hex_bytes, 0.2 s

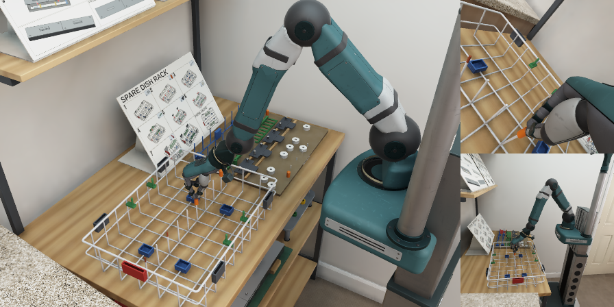R -97 889 1031, -5 100 2, -97 -5 24, 0, tips 14 43 124, 17 53 126, 7 43 69. Base. Camera 998, 0 58 81, 100 0 0

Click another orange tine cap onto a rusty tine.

8008037F4800800800FFA80682B7EF8017E27EA800800800800800800
